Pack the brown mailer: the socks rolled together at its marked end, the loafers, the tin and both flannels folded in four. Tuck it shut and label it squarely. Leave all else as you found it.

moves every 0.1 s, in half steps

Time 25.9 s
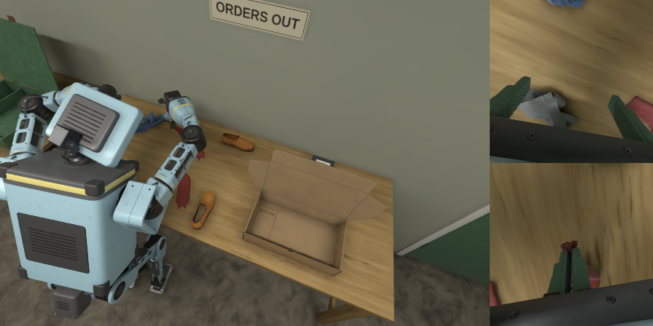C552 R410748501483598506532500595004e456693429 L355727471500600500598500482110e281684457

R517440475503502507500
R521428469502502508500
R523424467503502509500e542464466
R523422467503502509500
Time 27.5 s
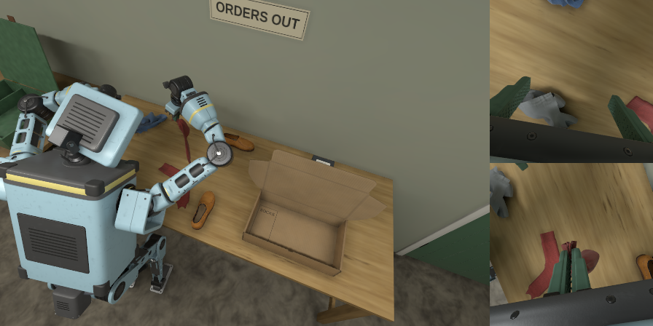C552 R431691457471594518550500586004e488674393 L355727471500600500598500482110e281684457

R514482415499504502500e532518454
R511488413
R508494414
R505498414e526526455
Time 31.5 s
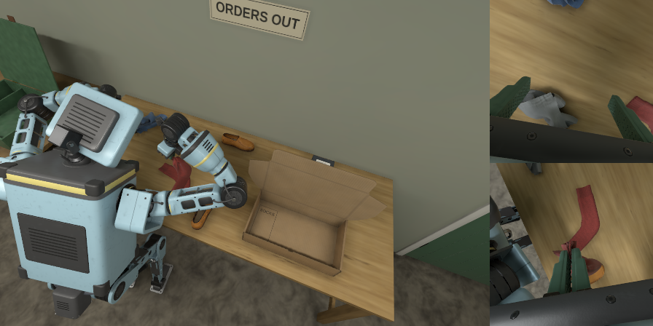C552 R436692402473595517554500584004e502688361 L355727471500600500598500482110e281684457

R519550494492518490500
R519560496491522489500
R508566506491520489500
R497564515494514491500
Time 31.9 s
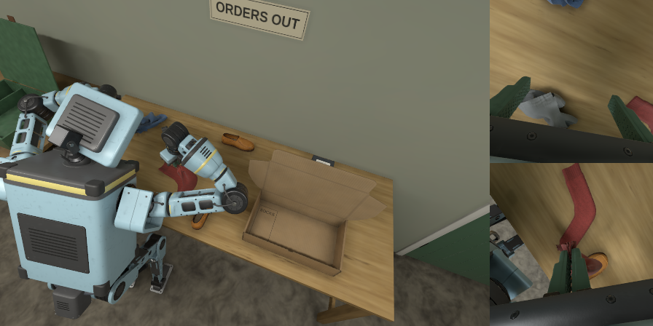C552 R439705402483598514565501576004e503692357 L355727471500600500598500482110e281684457

R482558526
R472554534
R466550540
R465548541e493496546
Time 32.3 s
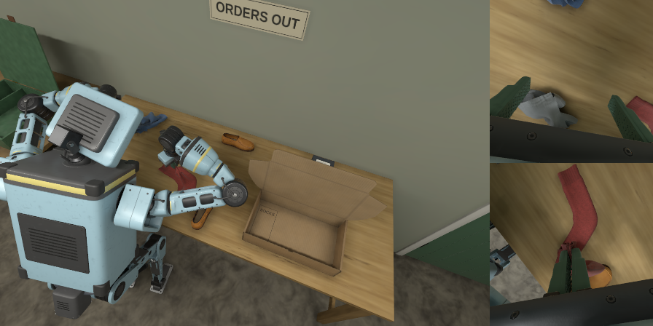C552 R434716408484598514566500575004e503693364 L355727471500600500598500482110e281684457

R464546543500502500500e491492549
R465546541
R466548540501498498500
R467550541501494498500
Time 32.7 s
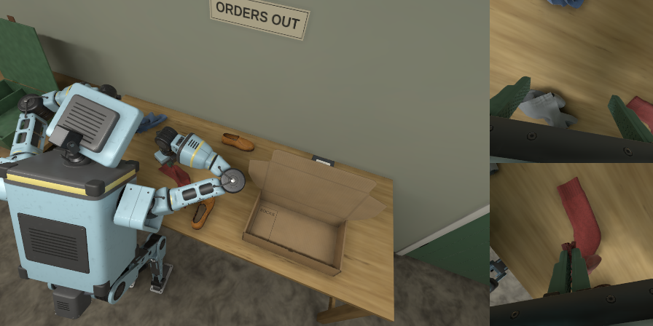C552 R425728419485598513565500576004e500693376 L355727471500600501598500482110e281684457

R467550541498492499500
R469550539498492499500
R470552537498494499500
R470554537500494500500
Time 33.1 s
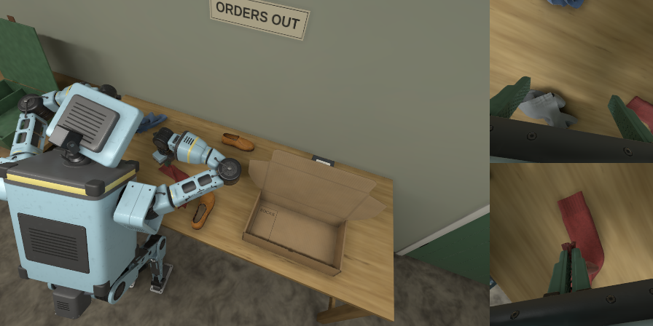C552 R418740427485598511561501579004e496696389 L355727471500600500598500482110e281684457

R471554539501492498500
R472554537499492497500
R471556536500490500500e476522542
R472556534500488500500e477520538
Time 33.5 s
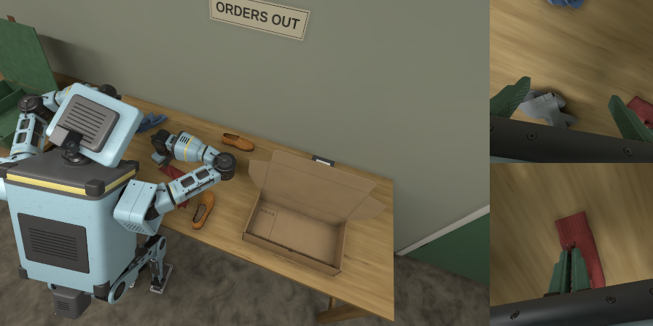C552 R411752435485599509555500584004e491701399 L355727471500600500598500482110e281684457

R477552530500488500500
R479546527502490501500
R484536520502492501500
R488526514500494500500
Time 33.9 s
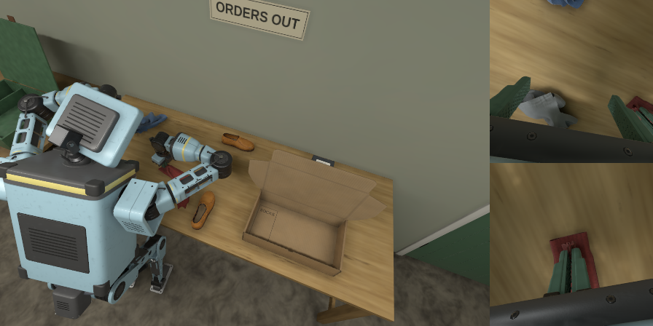C552 R407761440485598508549500587004e487706405 L355727471500600500598500482110e281684457

R494512508
hold
R500500500
hold
hold
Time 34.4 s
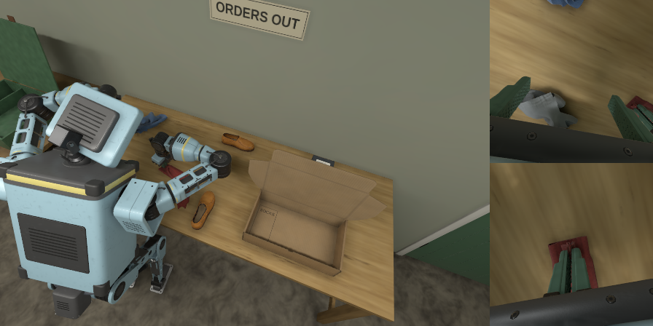C552 R406763441485598508548500588004e486707406 L355727471500600500598500482110e281684457

R501500498500500500540
R501500498500500500540
R500500500500500500540
R500500500500500500540
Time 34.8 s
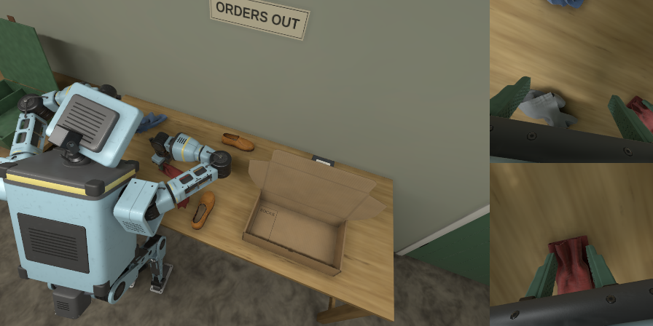C552 R406763441485598508548500588048e486707406 L355727471500600500598500482110e281684457

R500500500500500500540
R500500500500500500528
hold
hold
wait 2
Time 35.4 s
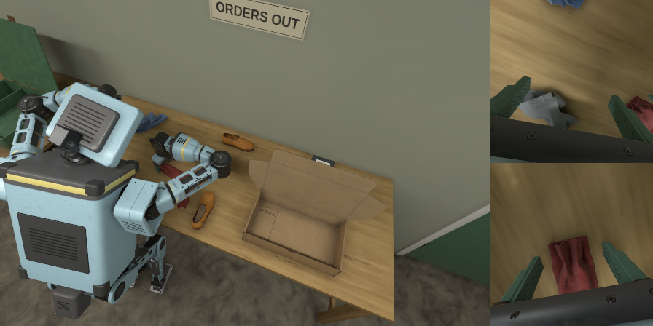C552 R406763441485598508548500588084e486707406 L355727471500600500598500482110e281684457

R499512497
R501524496
R502518497
hold
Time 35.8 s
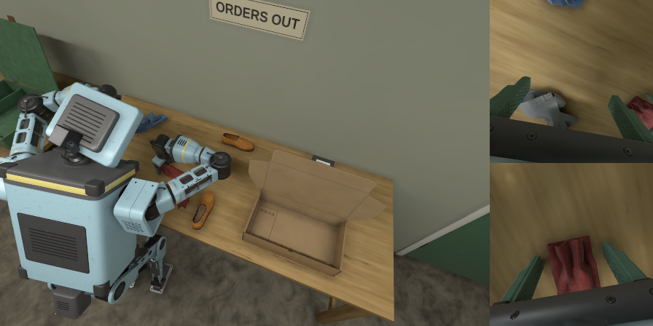C552 R407766440485599508548500588084e486709406 L355727471500600500598500482110e281684457

hold
R498500499
R500500500500500500460
R500500500500500500460
R500500500500500500460
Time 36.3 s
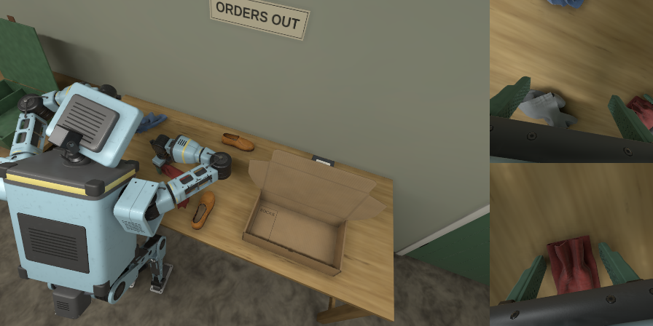C552 R407766440485598508548500588067e486709406 L355727471500600500598500482110e281684457

R500500500500500500460
R500500500500500500490
R500500500500500500490
R500500500500500500490
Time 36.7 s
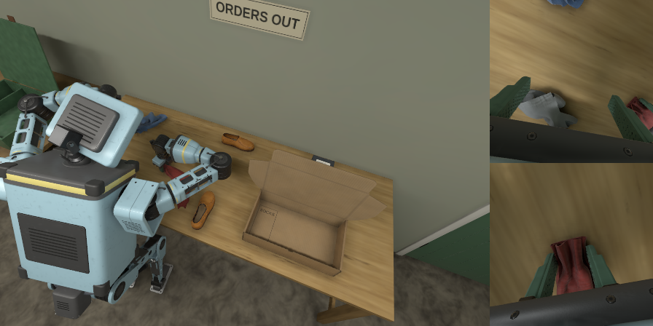C552 R407766440485598508548500588037e486709406 L355727471500600500598500482110e281684457

R500500500500500500490
R500500500500500500490
R500500500500500500490
R500500500500500500490
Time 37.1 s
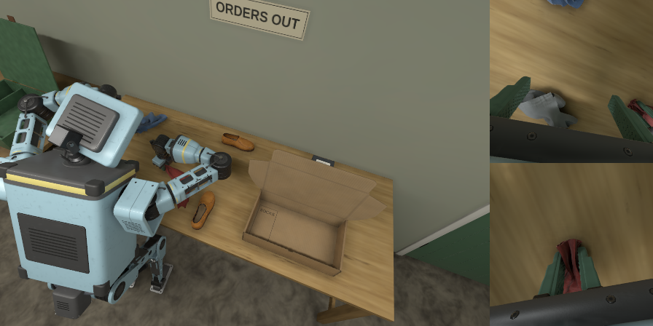C552 R407766440485598508548500588015e486709406 L355727471500600500598500482110e281684457

R500500500500500500492
R500500500500500500492
R500500500500500500495
hold
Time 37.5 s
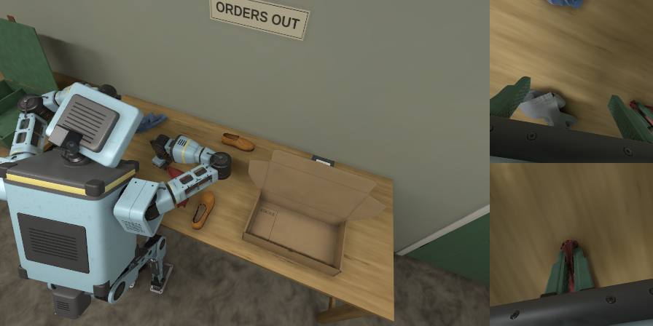C552 R407766440485598508548500588006e486709406 L355727471500600500598500482110e281684457

hold
hold
hold
R498468503504500508500
R495434504508500513500
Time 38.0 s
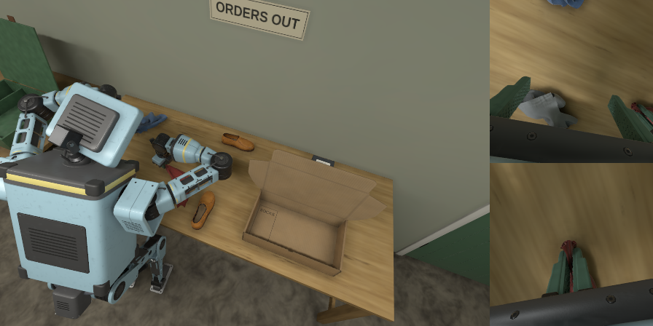C552 R406763441482598510548500588006e487708405 L355727471500600500598500482110e281684457

R495422504509500516500e516464477
R495430504507500514500e519470476
R498456503503500509500
hold
